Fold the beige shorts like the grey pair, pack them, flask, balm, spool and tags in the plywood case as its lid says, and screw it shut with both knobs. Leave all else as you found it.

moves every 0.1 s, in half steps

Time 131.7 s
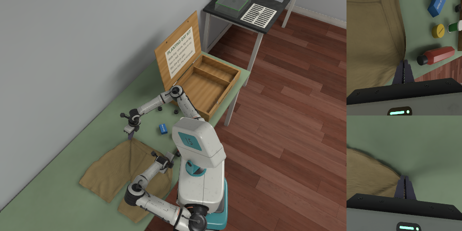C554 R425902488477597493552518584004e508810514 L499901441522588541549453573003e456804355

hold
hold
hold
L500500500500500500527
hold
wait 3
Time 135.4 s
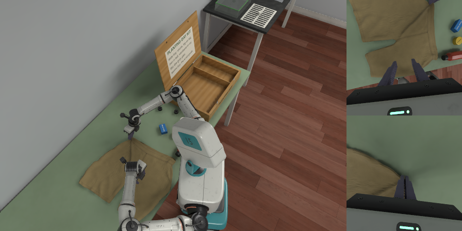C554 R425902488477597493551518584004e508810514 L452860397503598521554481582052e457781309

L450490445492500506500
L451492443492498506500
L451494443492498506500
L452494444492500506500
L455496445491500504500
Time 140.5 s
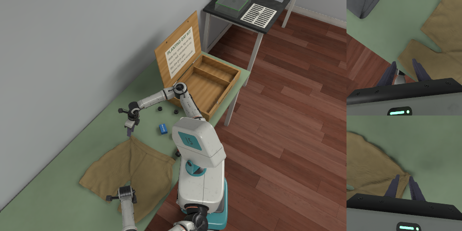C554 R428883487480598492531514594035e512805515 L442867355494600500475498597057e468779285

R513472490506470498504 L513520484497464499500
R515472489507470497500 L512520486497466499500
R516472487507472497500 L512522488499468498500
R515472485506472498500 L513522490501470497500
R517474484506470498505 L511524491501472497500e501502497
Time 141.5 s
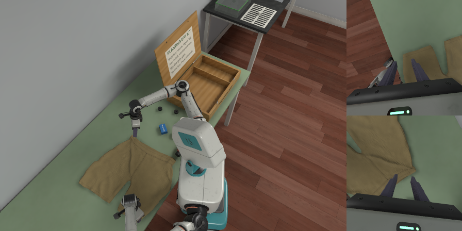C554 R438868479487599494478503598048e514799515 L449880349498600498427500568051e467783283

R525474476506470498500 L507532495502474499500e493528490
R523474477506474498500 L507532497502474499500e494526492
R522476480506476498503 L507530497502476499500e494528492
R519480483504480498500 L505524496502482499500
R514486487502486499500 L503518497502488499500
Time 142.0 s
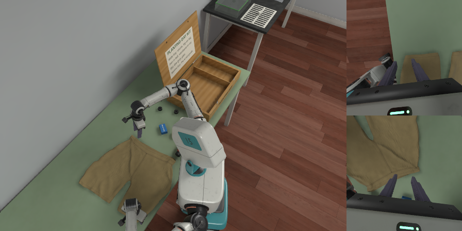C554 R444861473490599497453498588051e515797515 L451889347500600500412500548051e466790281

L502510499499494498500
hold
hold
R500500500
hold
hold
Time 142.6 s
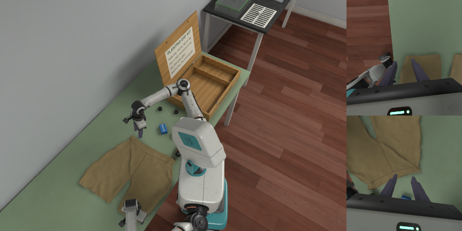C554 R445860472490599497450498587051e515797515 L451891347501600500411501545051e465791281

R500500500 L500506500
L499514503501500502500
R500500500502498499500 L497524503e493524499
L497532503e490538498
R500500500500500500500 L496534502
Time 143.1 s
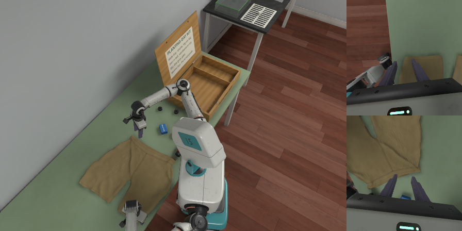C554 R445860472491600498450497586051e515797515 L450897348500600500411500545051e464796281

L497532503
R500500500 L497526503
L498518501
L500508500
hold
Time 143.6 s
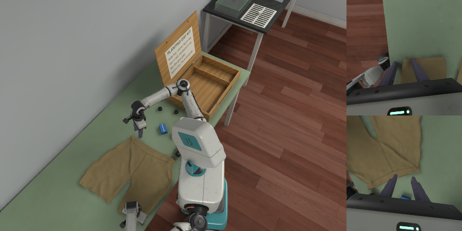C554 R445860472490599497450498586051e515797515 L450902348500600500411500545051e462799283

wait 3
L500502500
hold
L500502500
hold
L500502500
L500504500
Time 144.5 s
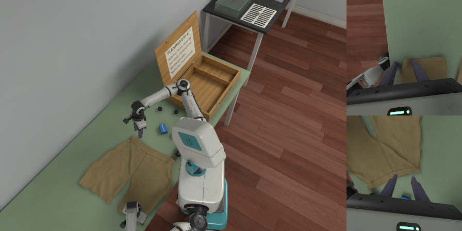C554 R445860472490599497450498586051e515797515 L450902348500600500411500545051e462800283

L500502500500500500489
hold
hold
hold
hold
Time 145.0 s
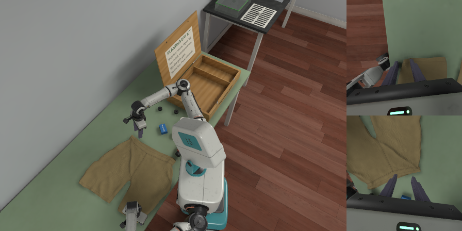C554 R445860472490599497450498586051e515797515 L450902348500600500411500546040e462800283

hold
L500502500500500500490
hold
hold
L500502500
L500502500500500500490
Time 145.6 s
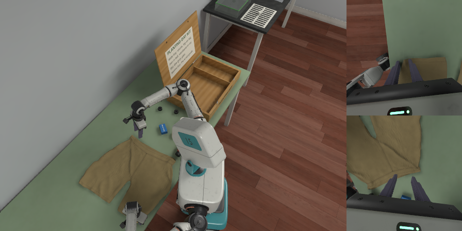C554 R445860472490599497450498586051e515797515 L450903348500600500411500546030e462800283

L500502500
L500502500500500500497
hold
L500502500
hold
L500504500500500500491
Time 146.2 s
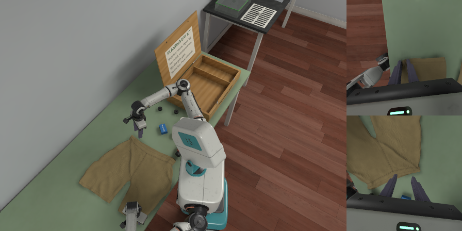C554 R445860472490599497450498586051e515797515 L450903348500600500411500545018e462800283

hold
hold
hold
hold
L502504499
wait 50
L502494499
L502482499
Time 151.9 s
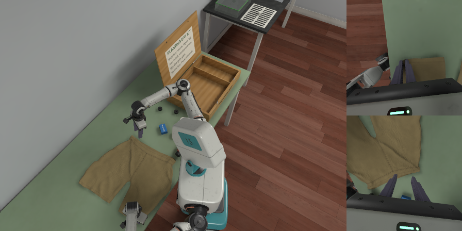C554 R445860472490599497450498586051e515797515 L450903348500600500411500545008e462800283

L498466501500500500495
L496454502
L496450502499500498500
L496448502498502496500
L493446503498502496500
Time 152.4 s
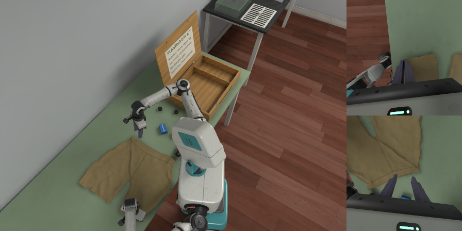C554 R445860472490599497450498586051e515797515 L449891349501600500411500546005e464795281

L492448506496502495500e501470513
L489450509495504493500
L488450512495504493500
L487454514497504493500
L487458514497504493500
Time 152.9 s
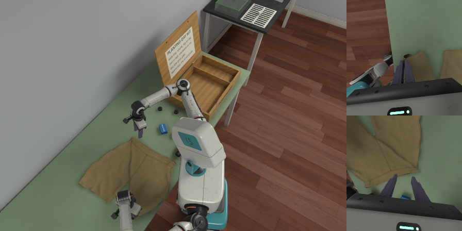C554 R445860472490599497450498586051e515796515 L446878351505600496413506548005e464788285

L490468513
L493478509497502499500
L495488504
L498496501499500498500
hold
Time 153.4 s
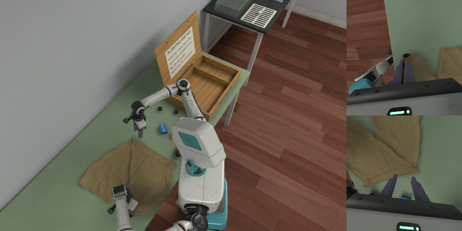C554 R445860472490599497450498586051e515796515 L444871354509599494414510550005e463786289

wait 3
L499500498
hold
L499500498
hold
hold
L489500505
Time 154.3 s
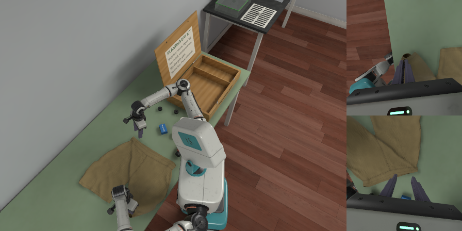C554 R445860472490599497450498586051e515796515 L444871353509599494414511550005e463786288

L479500511500502500500
L471502519500504500500
L464502522501504502500
L458500524501504502500
L455500526
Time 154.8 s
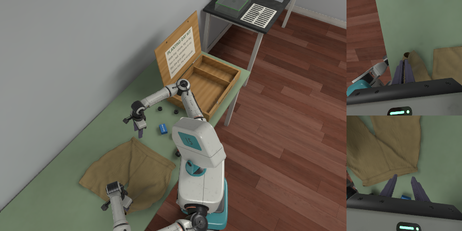C554 R445860472490599497450497586051e515796515 L435872358508599494415510552005e459788295

L456504525501504502500
L457508523
L459518520503502503500
L459530520504500505500
L460544519502500506500
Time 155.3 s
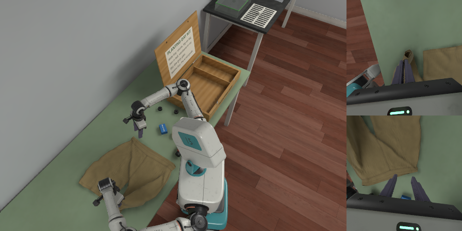C554 R445860472490599497450497586051e515796515 L425875364507600495416509554005e455792303

L463550520502500506500
L468552518504500505500e488526523
L471550514505500507500e491520519
L478548514503500507500e493522514
L483544512502500506500
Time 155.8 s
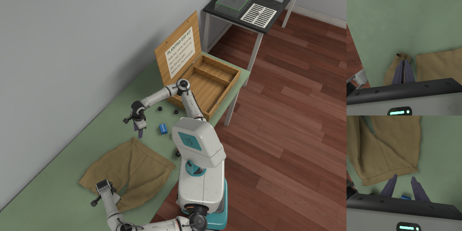C554 R445860472490599497450498586051e515796515 L415890369502600498416503554005e451799310

L486536508504500505500
L492526506
L496514502501500502500
hold
L500500500
hold
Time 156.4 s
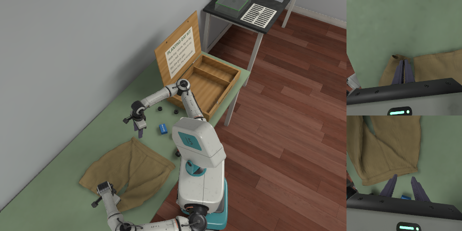C554 R445860472490599497450498586051e515796515 L413896371500600500416500554005e451803311

L500500500500500500523
hold
hold
hold
hold
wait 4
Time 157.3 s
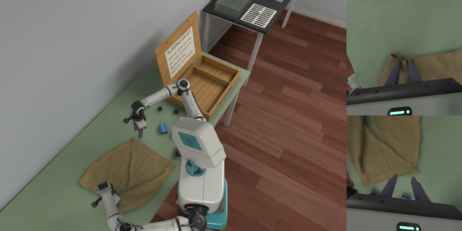C554 R445860472490599497450498586051e515796515 L413896371500600500416500554028e451803311

L500490500
L500478500500500500504
L499468498
L500462496500500500507
L501460493
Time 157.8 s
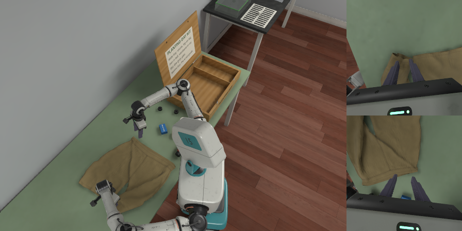C554 R445860472490599497450498586051e515796515 L413888370500600500416500554035e451799309

L503462492500500500506
L513468486
L526470480499500498506
L542474471
L553480466500500500503
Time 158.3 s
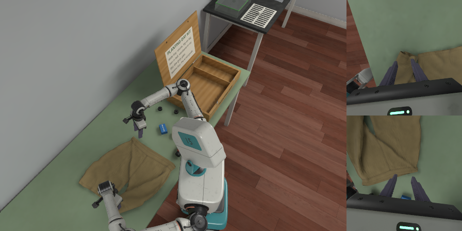C554 R445860472490599497450498586051e515796515 L419880365500600500416500554047e454794302

L550488470
L538492477
L520496487
hold
hold
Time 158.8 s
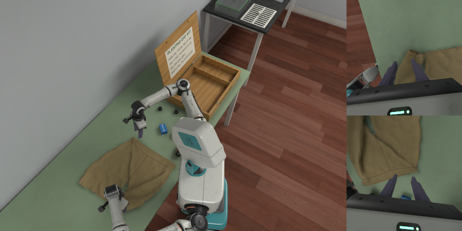C554 R445860472490599497450498586051e515796515 L427878360499600500416499554050e458791294

hold
L498502494503504503500
L495506489509510505496
L494510485512516508500
L492512482515520511493
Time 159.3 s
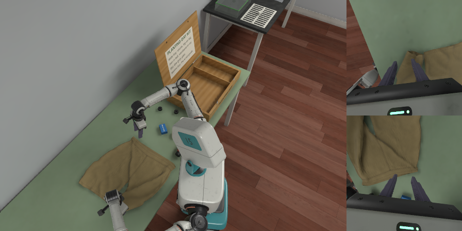C554 R445860472490599497450498586051e515796515 L426880358495600507422492562050e460793289

L492514482518522512500
L492518482519522514493e532520443
L492520486520524515500
L493518488522524515497
L493520490521524513500
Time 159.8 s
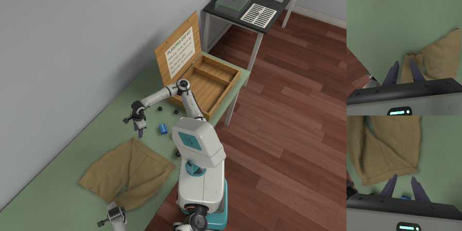C554 R445860472490599497450498586051e515797515 L424884354486596526438471573038e469800273

L495522493519524514500
L497526499516520513500
L498528501514518512500
L495532504512514512500
L494536507511512510500
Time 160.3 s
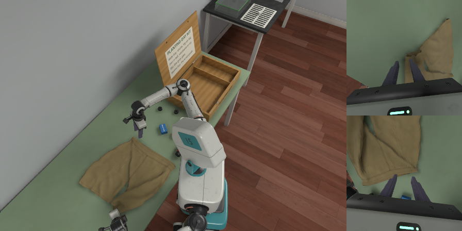C554 R445860472490599497450498586051e515797515 L423893354481588544458452577038e475808265

L496536511508510509500
L497532512508510509500
L497522512508508509500
L494512511508506508500
L494504516
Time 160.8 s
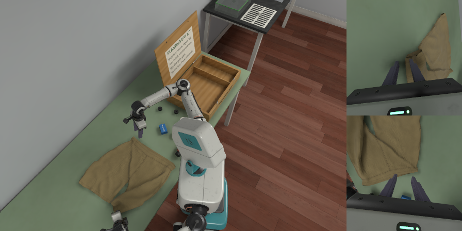C554 R445860472490599497450498586051e515796515 L422899357479583552468444576038e476813265

L493502518
L493500518
L493500518e482494514
L494500516
L496500511
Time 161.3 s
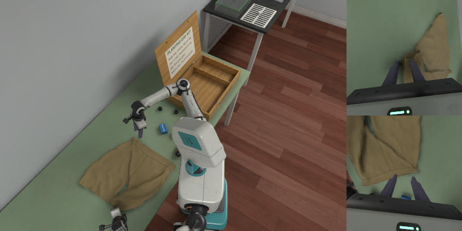C554 R445860472490599497450498586051e515796515 L420899362479583552468444576038e472813269

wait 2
L500500500
hold
L500500500500500500497
hold
L501500502500500500493
L499498503
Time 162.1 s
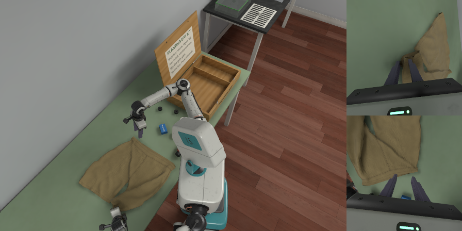C554 R445860472490599497450498586051e515796515 L420899362479583552468444576031e471813269

L499498503500500500495
L499498503
L499498503
hold
hold
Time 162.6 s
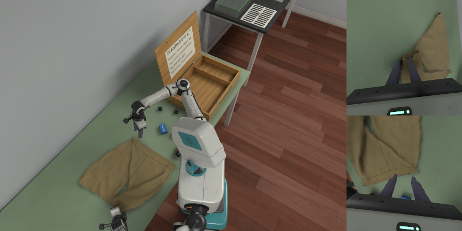C554 R445860472490599497450498586051e515796515 L419899363479583552468444576026e471813269

L500500500500500500490
L500498500500500500490
L500498500500500500492
L500500500500500500492
L500500500500500500495
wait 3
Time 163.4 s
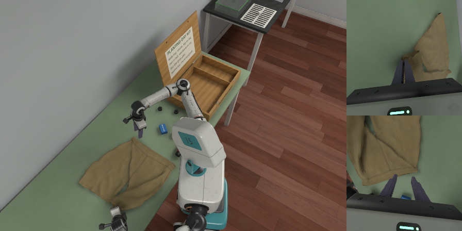C554 R445860472490599497450498586051e515796515 L419899363479583552468444576005e471813269

hold
hold
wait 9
R501500502 L501500497 B500500497
R504500505500502500500 L500500496 B500500494
R508500508 L501500493500498500500 B500500492
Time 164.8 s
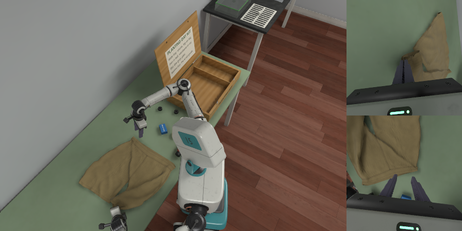C554 R447860473490599497451498587051e517796515 L419899363479583552469444577003e470813270

R508500508500502500500 L502500488 B500500489
R507500506500502500500 L503500486500498500500 B500500486
R508500508500502500500 L501500482500496500500 B500500484
R508500508500502500500 L501500478500494500500 B500500483
R505500507500502500500 L504500474500494500500 B500500481
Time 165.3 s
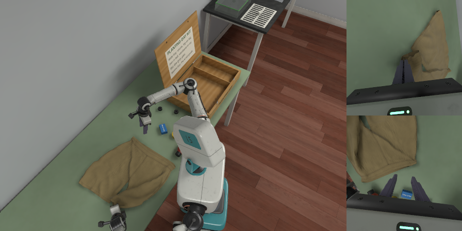C554 R453860480490599498457497590051e527797518 L419899366480583553470444577003e467813271

R504500505 L505500472500494500500 B500500480
R504500505500502500500 L504500468500492500500 B500500479
R503500503 L505500465500492500500 B500500478
R503500503 L507500465500492500500 B500500477
R503500501 L504502463500492500500 B500500478
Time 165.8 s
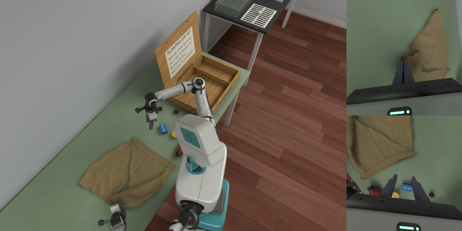C554 R464860489490599499467497594051e539798519 L419899367480582553471443577003e465813271

L504502463500492500500 B500500478
L506500463500492500500 B500500479
R499500498 L506500463498492501500 B500500480
R497500497 L505500465500492500500 B500500482
R494500496 L504500468500492500500 B500500484
